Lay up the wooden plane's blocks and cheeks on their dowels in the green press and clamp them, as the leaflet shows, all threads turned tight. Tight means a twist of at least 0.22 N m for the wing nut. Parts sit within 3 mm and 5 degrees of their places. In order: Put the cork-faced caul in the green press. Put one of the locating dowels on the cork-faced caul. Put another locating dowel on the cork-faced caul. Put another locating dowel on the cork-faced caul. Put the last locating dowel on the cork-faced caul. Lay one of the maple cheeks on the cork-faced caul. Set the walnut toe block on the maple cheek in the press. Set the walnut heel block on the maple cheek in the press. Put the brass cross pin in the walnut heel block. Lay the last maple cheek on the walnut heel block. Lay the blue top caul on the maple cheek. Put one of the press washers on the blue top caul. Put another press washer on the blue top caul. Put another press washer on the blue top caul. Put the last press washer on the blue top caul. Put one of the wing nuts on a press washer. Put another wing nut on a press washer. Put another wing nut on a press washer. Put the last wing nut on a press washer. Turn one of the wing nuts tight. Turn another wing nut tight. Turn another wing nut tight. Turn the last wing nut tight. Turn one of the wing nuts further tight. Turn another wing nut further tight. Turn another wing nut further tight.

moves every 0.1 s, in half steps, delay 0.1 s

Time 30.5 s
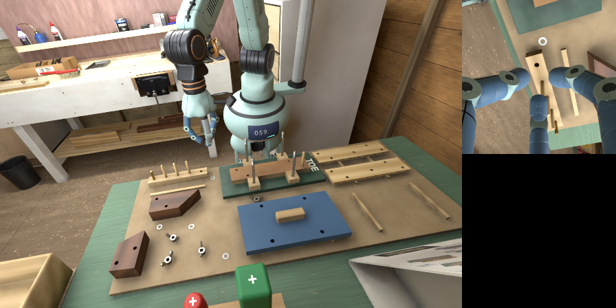C537 R463585383501600499434500425021t500482646i516510646m483509646e502477445

R408522506501520502500
R438546505500514503500
R467566503500508503500
R490566500
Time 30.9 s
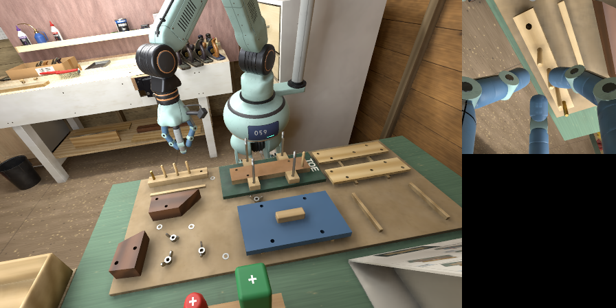C537 R448594384500600500427500432021t500482646i516510646m483509646e493482440

R499550498
R502526499
R501508502
hold
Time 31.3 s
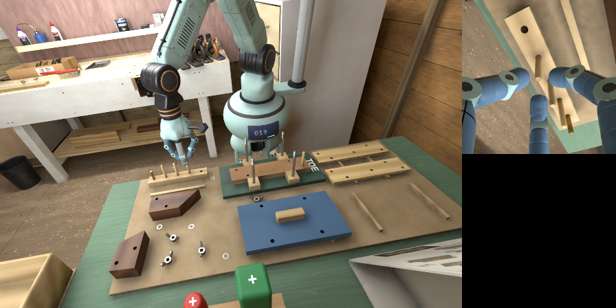C537 R448601384500600500426500432021t500482646i516510646m483509646e491485437

hold
R500512500
R500524500
R500530500
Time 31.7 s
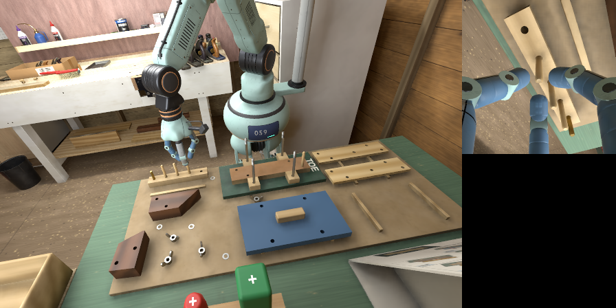C537 R448604384500600500426500432021t500482646i516510646m483509646e491486436

R500528500
R500516500
hold
hold
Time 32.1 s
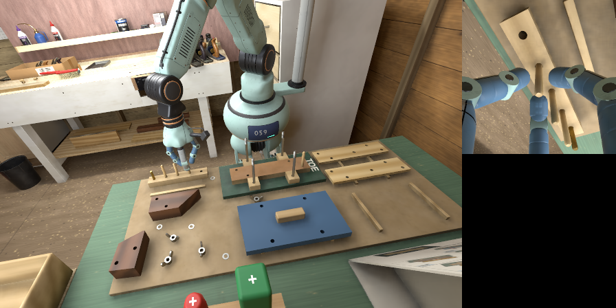C537 R448607384500600500426500432021t500482646i516510646m483509646e490487434

Rt500504500i496498500m503498500
hold
Ri496498500m503498500
Rt500504500i496497500m504498500
Ri496497500
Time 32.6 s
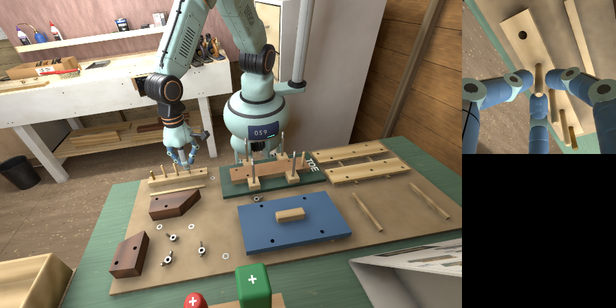C537 R448607384500600500426500432013t500486646i512507647m487507646e490487434

Rt500504500i496497500m504498500
Rt500504501i495498500m504498501
Ri495498500
Rt500500499i498499499m501499499
